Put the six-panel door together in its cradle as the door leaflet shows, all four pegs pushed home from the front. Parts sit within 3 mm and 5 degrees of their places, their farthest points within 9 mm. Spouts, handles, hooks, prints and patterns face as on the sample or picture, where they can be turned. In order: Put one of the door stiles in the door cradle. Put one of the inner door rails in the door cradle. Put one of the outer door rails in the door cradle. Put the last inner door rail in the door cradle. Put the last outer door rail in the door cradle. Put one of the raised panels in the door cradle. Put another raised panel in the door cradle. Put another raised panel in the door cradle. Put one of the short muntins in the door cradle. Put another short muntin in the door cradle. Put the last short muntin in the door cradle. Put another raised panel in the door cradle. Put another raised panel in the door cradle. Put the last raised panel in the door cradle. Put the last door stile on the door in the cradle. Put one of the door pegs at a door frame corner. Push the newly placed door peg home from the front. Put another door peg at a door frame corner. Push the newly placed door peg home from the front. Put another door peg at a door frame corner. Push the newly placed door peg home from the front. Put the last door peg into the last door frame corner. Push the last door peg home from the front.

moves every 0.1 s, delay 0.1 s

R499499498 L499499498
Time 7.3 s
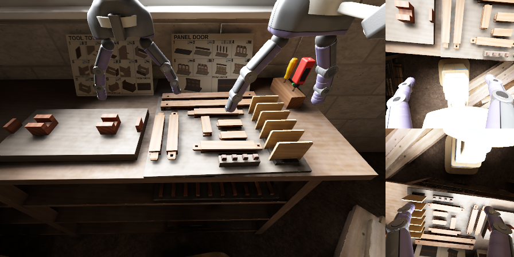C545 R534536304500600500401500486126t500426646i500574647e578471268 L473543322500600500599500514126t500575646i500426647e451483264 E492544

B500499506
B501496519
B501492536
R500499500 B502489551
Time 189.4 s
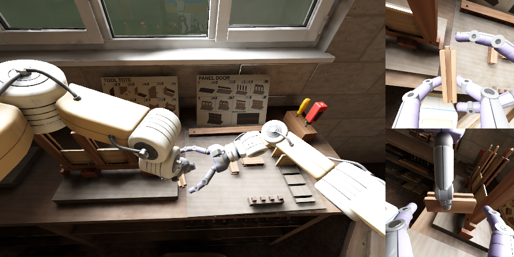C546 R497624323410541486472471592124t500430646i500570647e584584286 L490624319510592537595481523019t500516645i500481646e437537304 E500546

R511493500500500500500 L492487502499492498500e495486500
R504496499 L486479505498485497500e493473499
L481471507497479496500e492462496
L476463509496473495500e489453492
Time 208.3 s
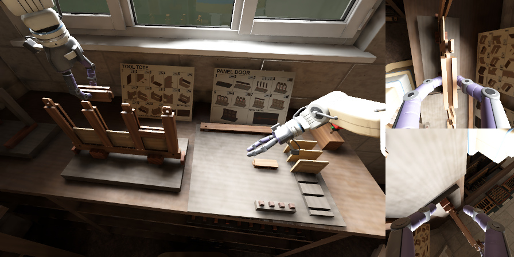C546 R557624342424562483471444422050t500467646i500533647e600552297 L426565355496597522510478597019t500517645i500481646e410493285 E500546

R540518508519483473500 L503512508
R538518508520483474500 L500508500
R538519508520483475500e498491501 L499503497
R535519506517486477500e500499500
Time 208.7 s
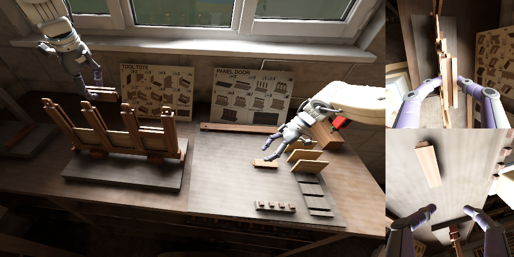C546 R575634346456589490479479405050t500467646i500533647e599543298 L427569359496597523511478597019t500517645i500481646e414497289 E500546

R528520504514488480500e502506499
R518519502509492487500e498513500
R507516500504497494500e493515503
R501509499e493510502
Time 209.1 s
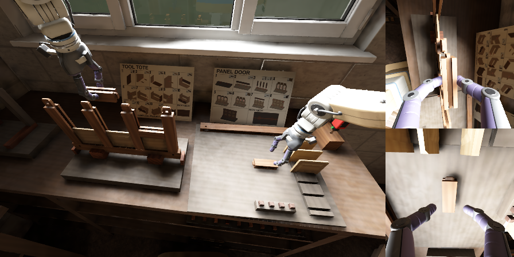C546 R587643349478597501491499400050t500467646i500533647e601545297 L427569359496597523511477597019t500517645i500481646e413497289 E500546

R499502498e495504502
hold
R499498498
hold
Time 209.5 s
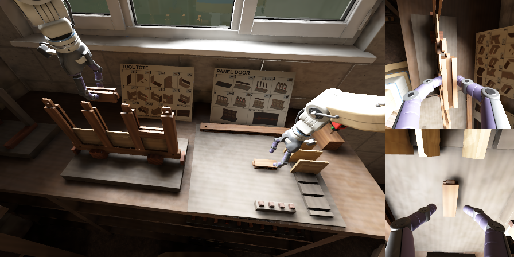C546 R587645349479598502491500400050t500467646i500533647e600547298 L427569359496597523511477597019t500517645i500481646e413497289 E500546

hold
R499498497
hold
hold
R499505497 L499505498498499500500
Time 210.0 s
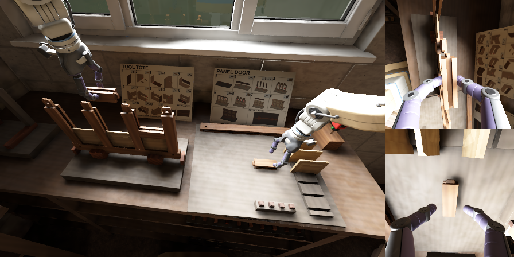C546 R587645349479598502491500400050t500467646i500533647e600547297 L427569359496597523511477597019t500517645i500481646e413497289 E500546

R499514497 L498511499495498500500
R499521498 L498514499495498499500
R499525498 L499515499497499499500
R498520498 L499516498
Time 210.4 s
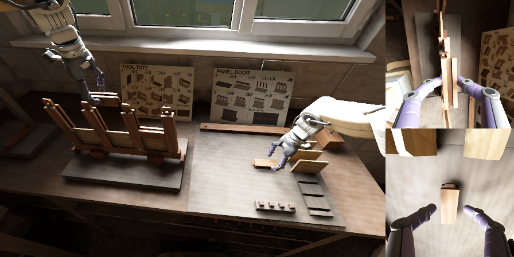C546 R586652349479598501491499400050t500467646i500533647e597552298 L426575359496598517509483598019t500517645i500481646e416500291 E500546

R499514498 L499517497
R500507497 L500517496
L500514497
L499511498499500500500e503513507
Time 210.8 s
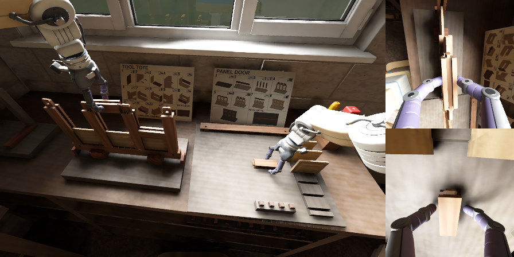C546 R586658349479598501491500400050t500467646i500533647e593559298 L426581359496598517509483598019t500517645i500481646e414503293 E500546

L499508499e503513507
hold
hold
hold
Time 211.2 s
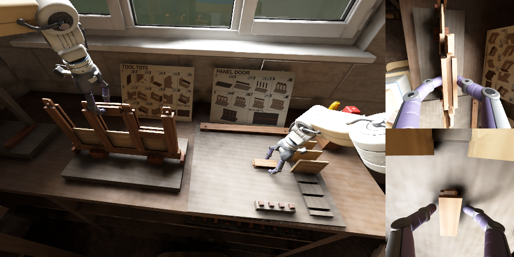C546 R586658349479598502491500400050t500467646i500533647e593559298 L426584359496599516509484598019t500517645i500481646e413506295 E500546

Li500545470
hold
Rt500505500i500494500 L499504498
L499510497501500500500
Rt500505500i500494500 L499519497502501501500
Rt500505500i500494500 L499528498502501501500
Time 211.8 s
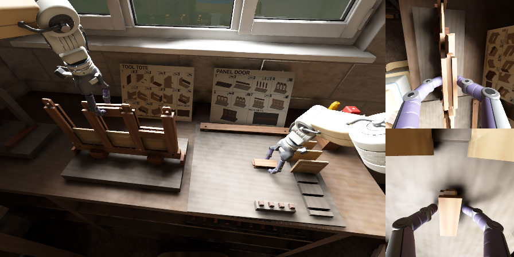C546 R586658349479598502491500400043t500470646i500530647e593559298 L426586359496599517509484598019t500517645i500481646e412507295 E500546

Rt500505500i500494500 L499532498502500500500
Rt500505500i500494500 L499533497502500500500e490525506
Rt500505500i500494500 L499532497502501500500
Rt500507498i500490497 L498531497502501500500
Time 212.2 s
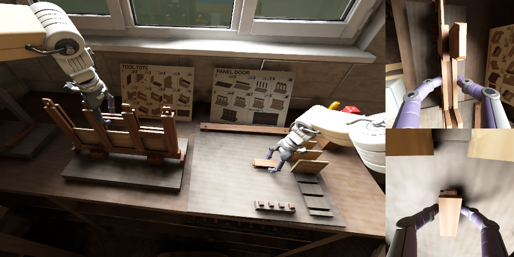C546 R586658349479598502491500400032t500475646i500524647e593559298 L426598359495598520510481598019t500517645i500481646e408514297 E500546

Rt500519492i500471487 L499526498
Rt500530485i500457475 L499520498
Rt500532483i500455471 L499514498
Ri500455472 L499510498
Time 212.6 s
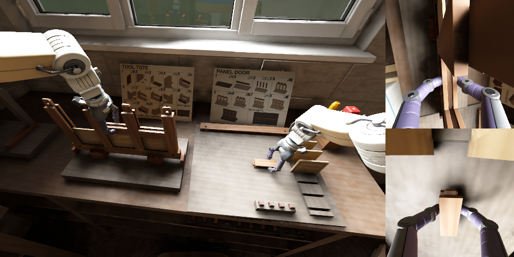C546 R586658349479598502491500400027t500478645i500521646e593559298 L427608359496598521511479597019t500517645i500481646e406521298 E500546

Rt500530485 L499506498
hold
Rt500529485 L499504499499500500500
L499501499496500501500
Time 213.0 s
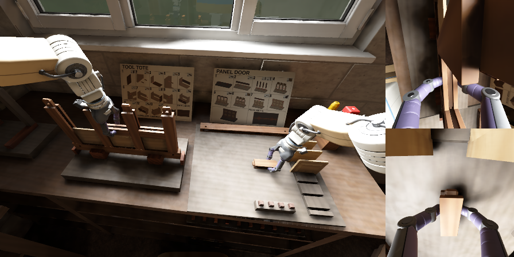C546 R586658349479598502491500400025t500480645i500521646e592559298 L426610359496597522510479597019t500518645i500482645e406522299 E500546

L499499499496500501500
hold
hold
hold
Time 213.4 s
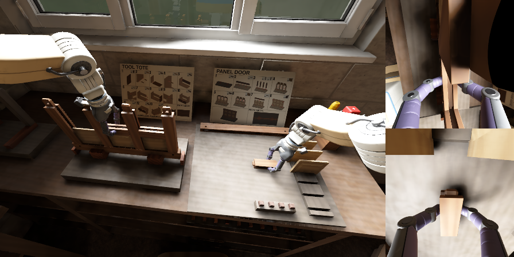C546 R586658349479598501491500400025t500480645i500521646e593559298 L426610359495598518511483598019t500517645i500482645e409522299 E500546

hold
R499492497 Lt500477489i500536480
R499484497 Lt500492497i500514495
R499473497 L499499498t500501500i500499500
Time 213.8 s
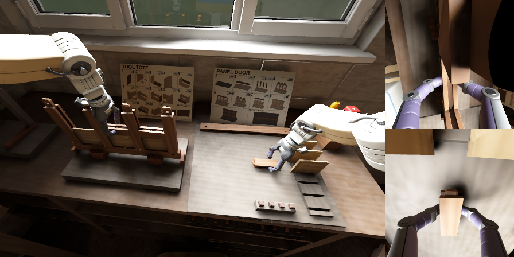C546 R586656349479598502491500400025t500480645i500521646e594557298 L426610359495598518511483598020t500518645i500482646e409522299 E500546

R497464496501499501500 Lt500503500i500497500
R486463493505497503500e529476493 Lt500504500i500496500
R474468489509494504500 L500498498t500515500i500485500
R462472486514490505500 L501492497t500514501
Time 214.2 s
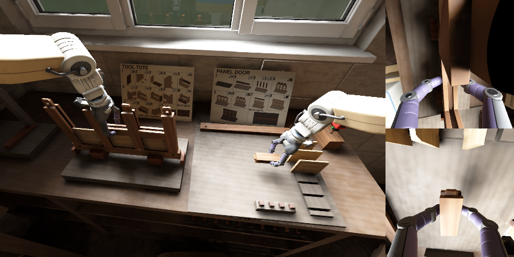C546 R582643347477597507494505400025t500480645i500521646e604547295 L426610359495598518511483598028t500522645i500477646e409522299 E500546

R452474483517487507500 L500486495i500490501
R447475481518487508500 L500477492
R445475481519487509500 L500471487
R447476482519486509500 L498474476
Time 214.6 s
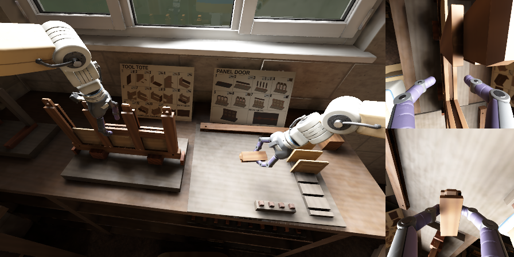C546 R562632341465590526510531406025t500480645i500521646e618542287 L427603357495598518511482598053t500535646i500465647e408518298 E500546

R447476482519486508500 L497479464
R447476482519487508500e500507499 L499480454500497499500
R447477482519487508500 L506479450499494498500e480483481
R448477483520486508500 L523481456497486496500e500479489
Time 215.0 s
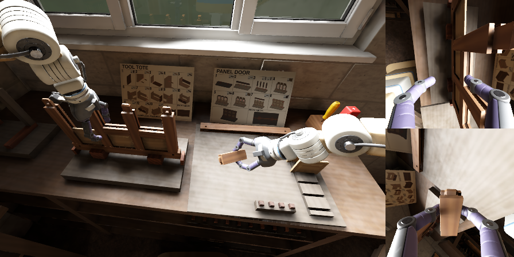C546 R538621335449575542522559422025t500480645i500521646e621545284 L427593341495598519508481598053t500535646i500465647e397511290 E500546

R448477483520486508500 L540483464496479494500e516481499
R449476484520487509500 L551484473496474492500e527482504
R449477484519487509500 L555486479495472491500e531487507
R448477483520486508500 L556487480495471491500
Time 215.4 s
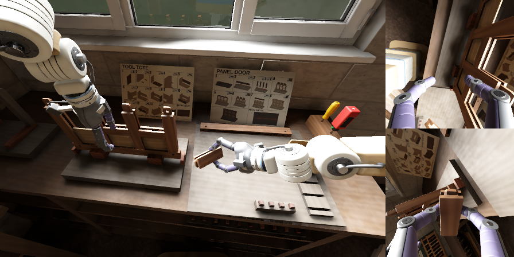C546 R515611329432554549527581448025t500480645i500521646e617552286 L444586327499599514475486596053t500535646i500465647e401502287 E500546

R448477483520487508500 L556487480496472491500
R453479485518488507500 L554487480496473491500
R461483488515490506500 L549489482496475492500
R473488491511493505500 L540494485497480494500
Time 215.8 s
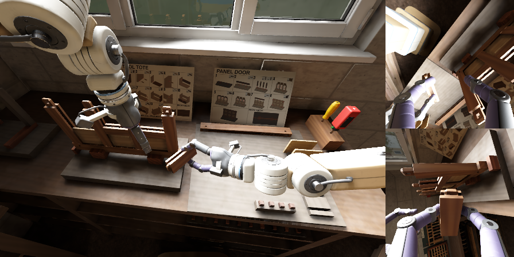C546 R494601322418534547526594477025t500480645i500521646e608562290 L468581319507599510437497578053t500535646i500465647e413500291 E500546

R484492494506496503500 L530498490498485495500
R492495497503498502500 L518504494499491496500
L507509497
L501507499
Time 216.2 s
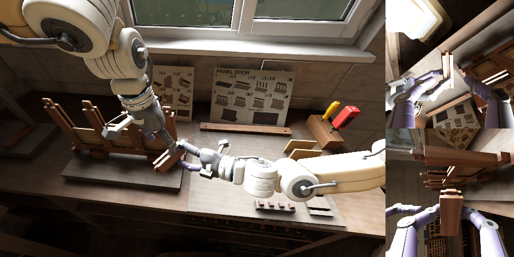C546 R487598320414526545523596487025t500480645i500521646e603567291 L480582316511599509423503564053t500535646i500465647e421501294 E500546

L499502499500500500500
hold
R500499498
L499500498t500495500i500505500
L501504499
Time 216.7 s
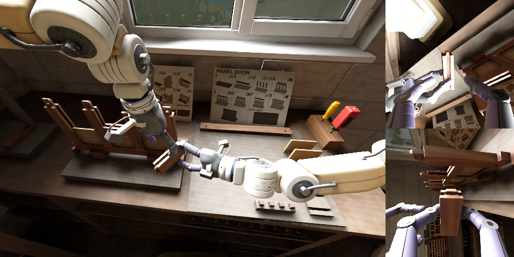C546 R488599320414526545522597487025t500480645i500521646e603567291 L480583316511599509423503564053t500535646i500465647e422502294 E500546

L502510499501500502500t500495500i500506500
L504519500t500495500i500506500e512507505
L505525500502501502500t500495500i500506500
L503521500t500495500i500506500
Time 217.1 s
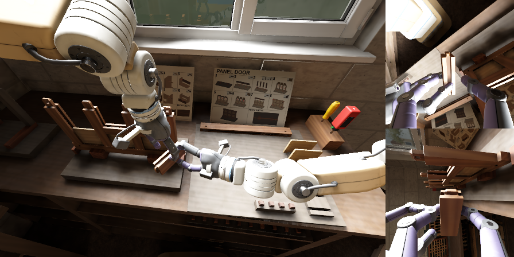C546 R488599320414526545522597487025t500480645i500521646e603567291 L481590316509599510423501564039t500528646i500472647e424504296 E500546

L501514499t500495500i500506500
L499506499500500500500t500495500i500506500
L499501499t500495500i500506500
Lt500495500i500501500
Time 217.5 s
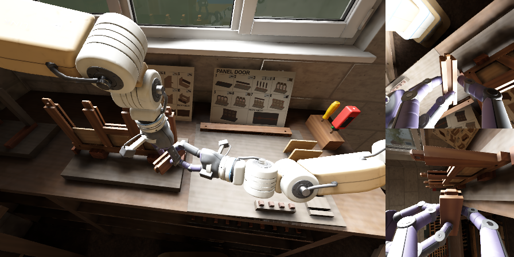C546 R488599320414526545522597487025t500480645i500521646e603567291 L482596317508599510424499565027t500522646i500478647e427508298 E500546

Lt500495500
Lt500494498i500512496
Lt500482492i500532486
Lt500472484i500546472
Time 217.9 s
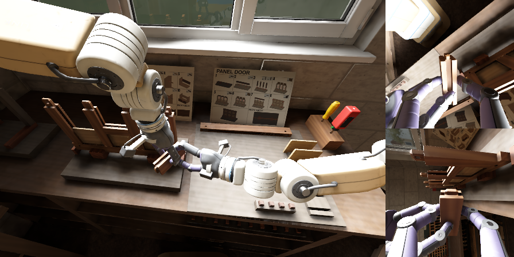C546 R488599320414526545522597487025t500480645i500521646e603567291 L482596317508599510424499565023t500518646i500479647e427508298 E500546

Lt500469482i500547469
Lt500468482i500547469
Lt500469482
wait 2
B501504498
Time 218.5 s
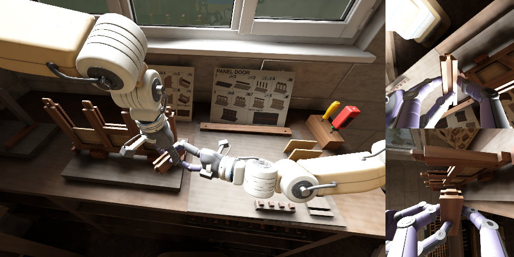C546 R488598320414526545522597487025t500480644i500521646e603567291 L482596317508599510424500565020t500517645i500481646e427508298 E500546

B503517492
B505532485
B507543479
B508545478
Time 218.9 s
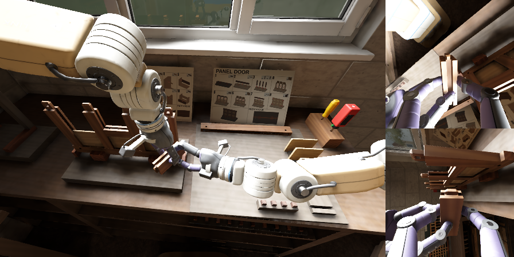C546 R486598321414525545522597487025t500480644i500521646e600567291 L481596317508599510424499565020t500517645i500481646e423508298 E500546

B508541480
B505527487
B502511495
hold
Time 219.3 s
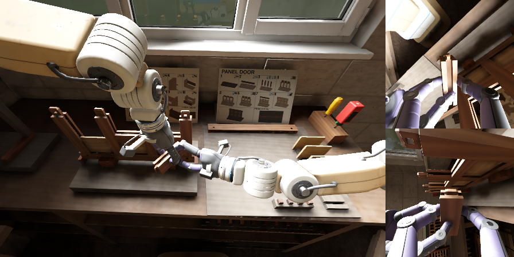C546 R488599320415526545523596487025t500480644i500521646e605567290 L483596317509599510424500565020t500517645i500481646e429508297 E500546

hold
hold
hold
Rt500528486i500455471
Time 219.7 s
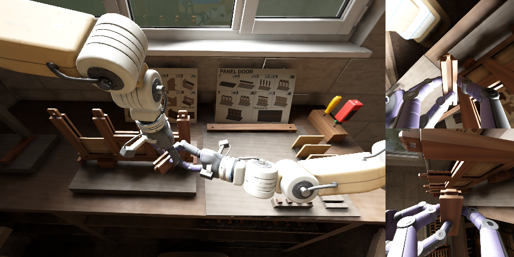C546 R487598320414525545522597487025t500480644i500521646e602567291 L482596317508599510424499565020t500517645i500481646e426508298 E500546

hold
hold
hold
hold
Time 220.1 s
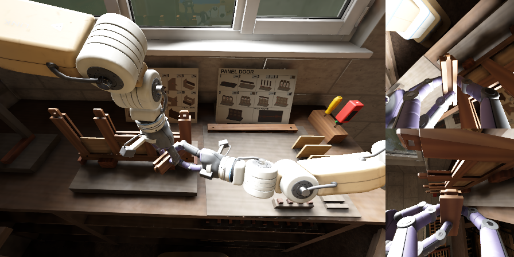C546 R488599320414526545522597487025t500480644i500521646e603567290 L482596317508599510424500565020t500517645i500481646e427508298 E500546

R499499499500500500500t500521492i500466483 L499499499500500500500
Rt500506498i500489497
Rt500499500i500501500
Rt500497500i500503500
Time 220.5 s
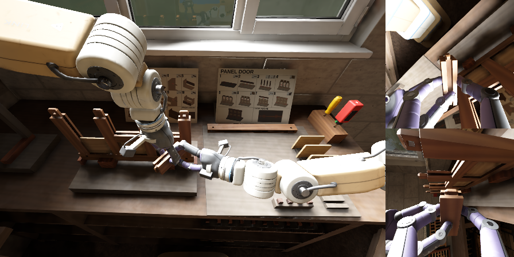C546 R487599320414525545522597487026t500479645i500522646e603567290 L482596317509599510424500565020t500517645i500481646e426508298 E500546

Rt500495500i500505500
Rt500480501i500518500
Rt500464499i500533498
Rt500462500i500537499
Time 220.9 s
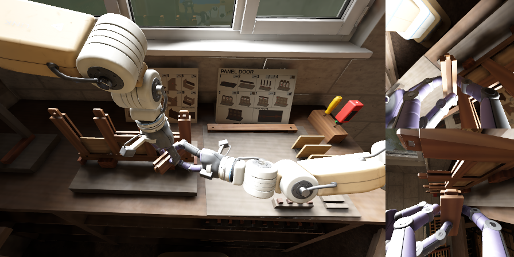C546 R487599320414526545522597487042t500471645i500529647e603567290 L482596317508599510424500565019t500517645i500481646e427508298 E500546

Rt500467500i500534499
hold
Rt500492500i500510500
hold
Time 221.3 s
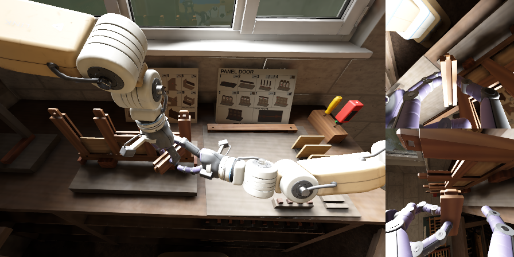C546 R487599320414526545522597487123t500429646i500569647e603567290 L482596317508599510424500565019t500517645i500481646e427508298 E500546

hold
hold
hold
hold
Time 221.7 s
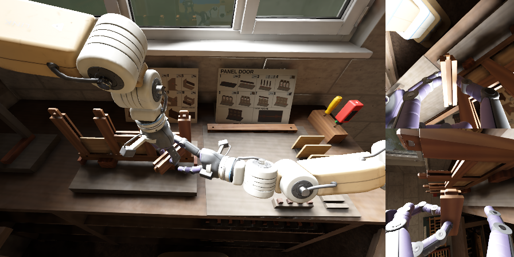C546 R487599320414526545522597487126t500425646i500574647e603567290 L482596317508599510424500565019t500517645i500481646e427508298 E500546

R501498498
R506497495
R513495492
R525493487500501501500
R536494486498503503500 L498498498
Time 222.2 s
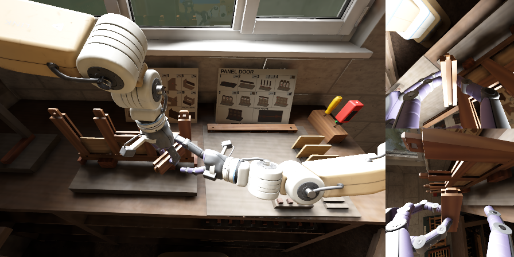C546 R490598319414526545522597487126t500425646i500574647e606567289 L482596317508599510424500565019t500517645i500481646e427508298 E500546

R545501492494508507500 L494496500501502500500
R550509500491513512500 L486492502501505501500
R555514504490516515500e530506461 L472487505502509501500
R557515506489517516500 L460483508503512502500
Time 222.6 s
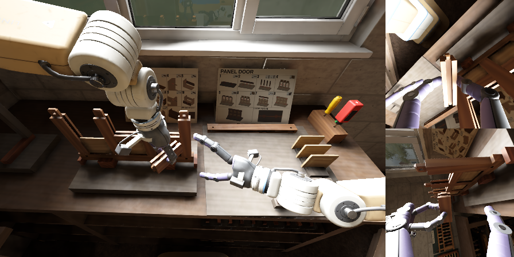C546 R509598316418521553510597477126t500425646i500574647e621568275 L479594317508599510426499567019t500517645i500481646e424507297 E500546

R556515507488518516500 L451480511503515502500
R559516507488519516500 L445476513504518503500
R559515506488518516500 L443475513504519503500
R557515506488518516500 L443475512504518503500e462490474
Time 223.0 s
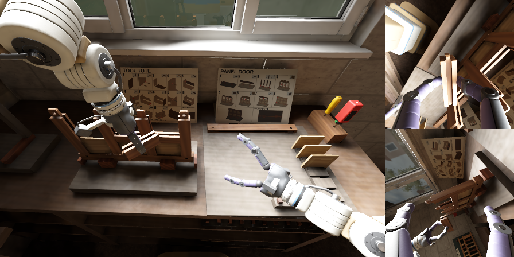C546 R536605320430514570479590461126t500425646i500574647e631568259 L459586323508599514443493582019t500517645i500481646e406503291 E500546

R557515507489518516500 L444475512504518503500
R557515507489518516500 L444476512504519503500
R557514507488518516500 L444476513504519504500
R559515508487519516500e505493492 L443475513505519504500
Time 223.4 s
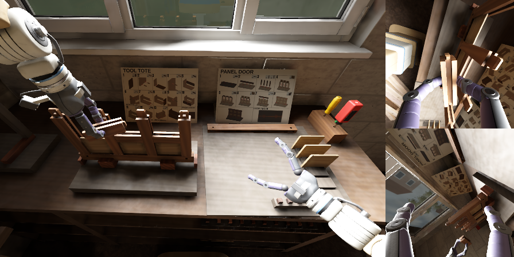C546 R562612324447513584448573456126t500425646i500574647e636566250 L435576329509598517468486594019t500517645i500481646e390500279 E500546

R559514508488519516500 L445476513505518503500
R557513507488519516500 L451479514504516503500
R558514507488519516500 L462484524503513503500e508493503
R558514508488518516500 L476491533503508503500
